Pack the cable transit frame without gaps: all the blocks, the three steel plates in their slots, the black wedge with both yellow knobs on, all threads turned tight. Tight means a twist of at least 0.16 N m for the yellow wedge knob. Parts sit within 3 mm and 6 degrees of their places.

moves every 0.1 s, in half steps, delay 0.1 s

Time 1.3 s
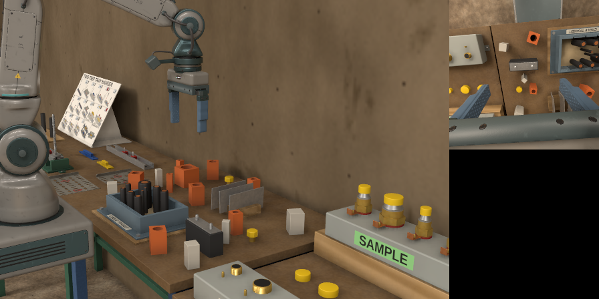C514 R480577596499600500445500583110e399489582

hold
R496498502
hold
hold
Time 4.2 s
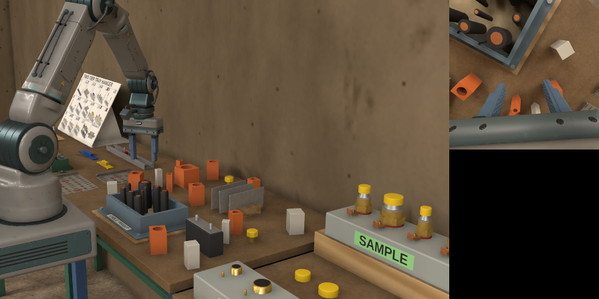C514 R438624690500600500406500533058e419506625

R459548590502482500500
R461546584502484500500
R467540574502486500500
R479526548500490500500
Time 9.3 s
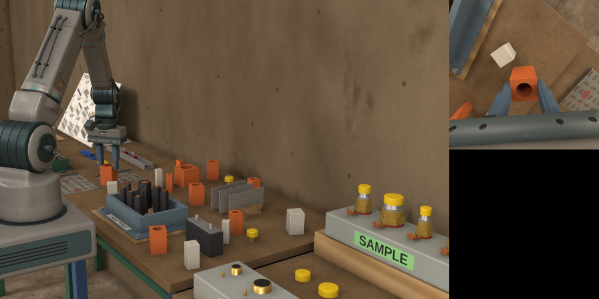C514 R411628699500600501404500529039e408509635

R534418460498512500500
R555448441498522500500
R567474429500528500500
R573496421500532502500
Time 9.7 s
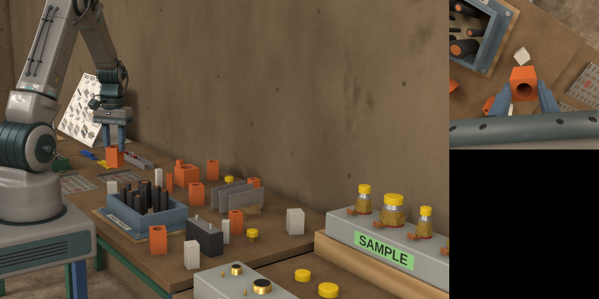C514 R419617691500600500408500539039e407502625

R575502419500532500500
R575506419498530500500
R575504419500530500500
R575504419500530500500
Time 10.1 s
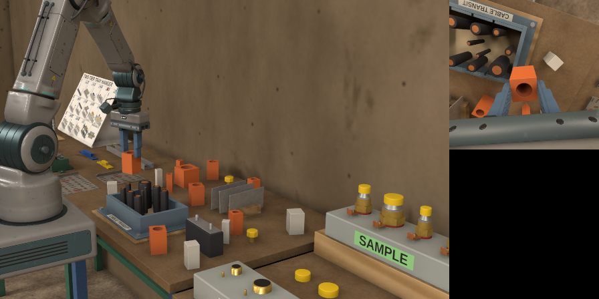C514 R435617672500600500420500560039e410498614

R577504419500530500500
R575504419498530500500
R573504419498530500500
R567504427500526500500
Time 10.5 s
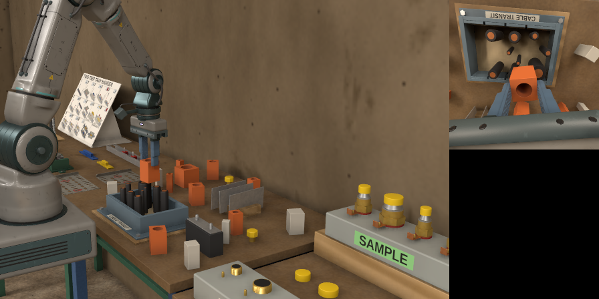C514 R451618656500600500435500576039e413496608

R555504439500522500500
R534502464
hold
hold
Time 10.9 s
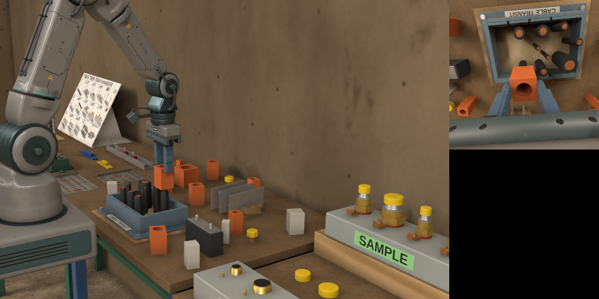C514 R458619648500600500443500582039e416496605

hold
R500500500500502500500
hold
hold
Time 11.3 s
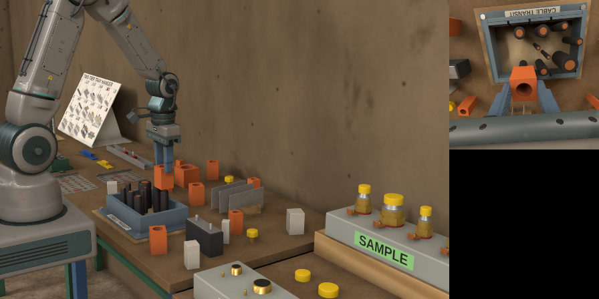C514 R458619648500600500443500582039e416496605

R500504498
R502512496500502498500
R502522496
R500528498
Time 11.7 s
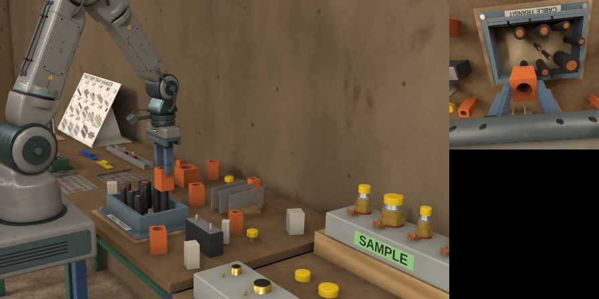C514 R458621648500600500444500583039e417497606

R500532500
R500532500
R500532500
R498534498
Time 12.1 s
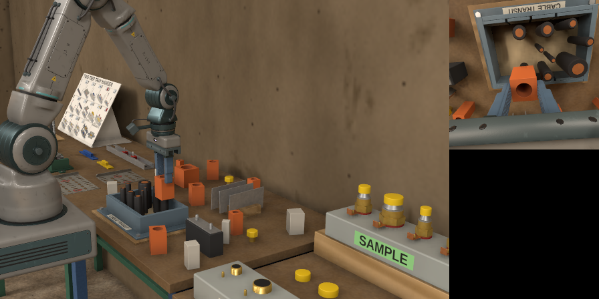C514 R458628648500600500444500583039e420499610

R500540500
R500546500
R500550500
R498546498
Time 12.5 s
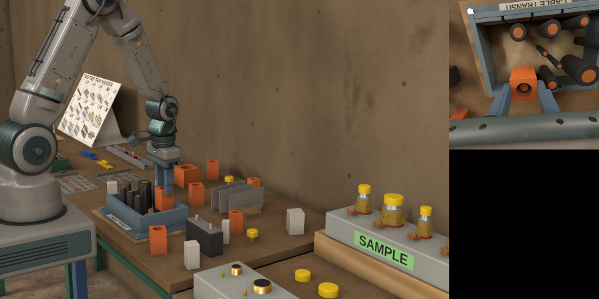C514 R458637648500600500444500583039e425503615

R500528498
R500510500
hold
hold
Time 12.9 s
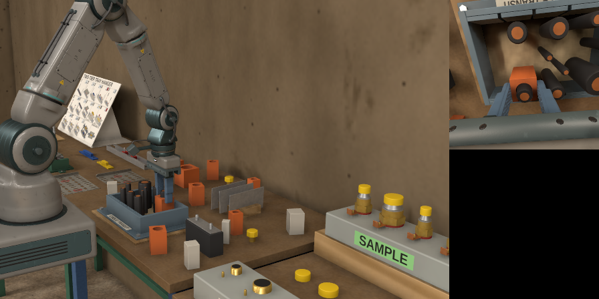C514 R458640647500600500444500583039e427505617

R500502500500500500510
R500502500500500500505
hold
R498502502
hold
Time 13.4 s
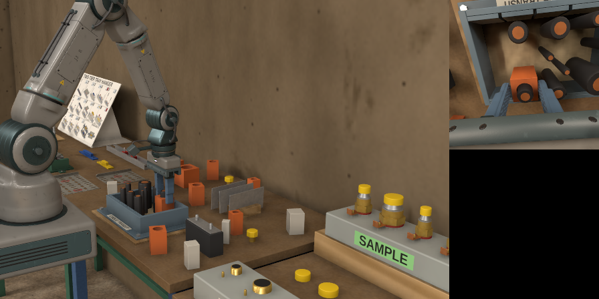C514 R458640647500600500444500583044e427505617

hold
hold
R500474500
R504448498
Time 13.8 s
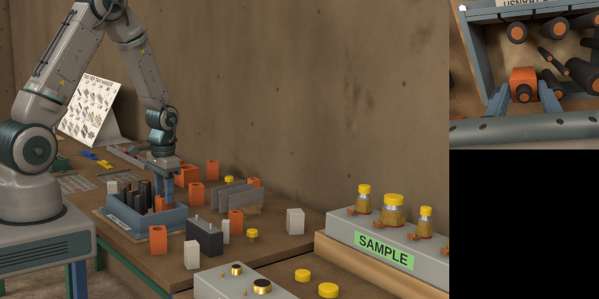C514 R458640647500600500444500583044e427504616

R522426490500502500500
R544424481500504500500
R572444469500508500500
R588472459500510500505
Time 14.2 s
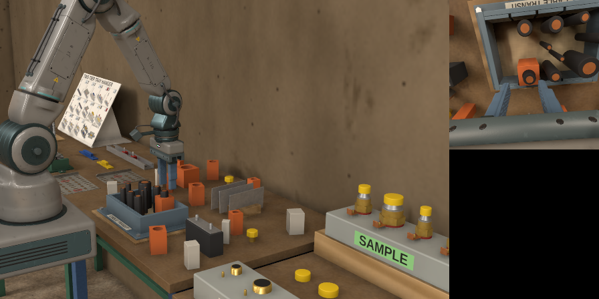C514 R464626645501600500445500584044e422499608

R601494457500512500500
R603502457500512500500
R601506455500512500500
R599512455500512500500
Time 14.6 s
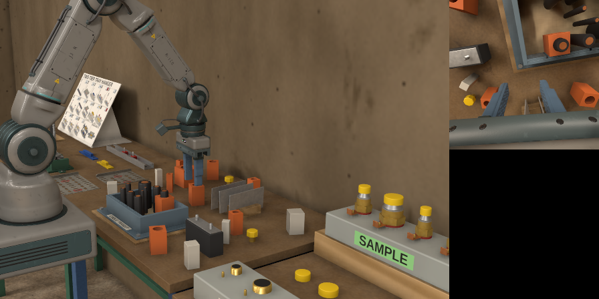C514 R484625637500600500453500588049e432503606

R594528459500510500500
R586544463500508500500
R566552471500506500500
R546546479
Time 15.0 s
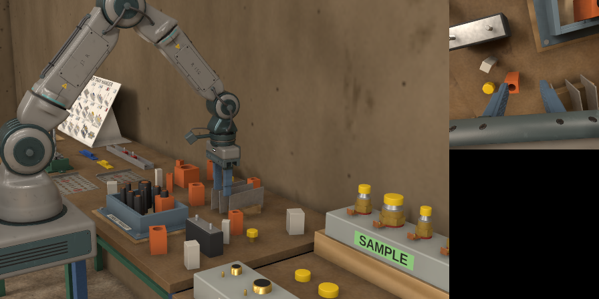C514 R502631629500600500458500591049e445512605

R524528488
hold
hold
hold
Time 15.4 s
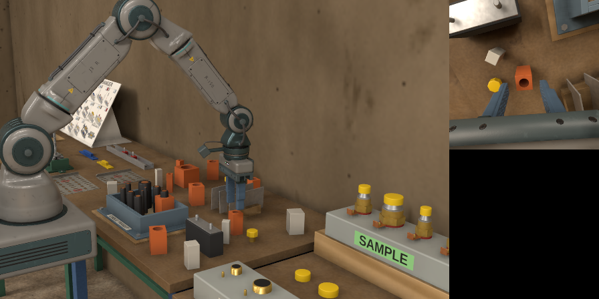C514 R507636626500600500459499591049e449515605

hold
R500514500
R502528500
R502536502498502500500
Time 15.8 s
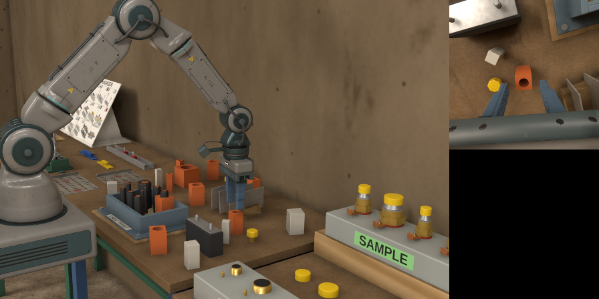C514 R507637626500600500459500591049e449515605

R504532502
R502520500
hold
hold
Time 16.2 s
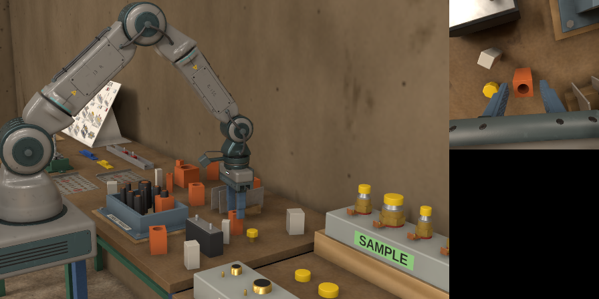C514 R507643627500600499460501592049e452519607

R498498500500500500460
R500500502500500500460
R500500500500500500463
R500500500
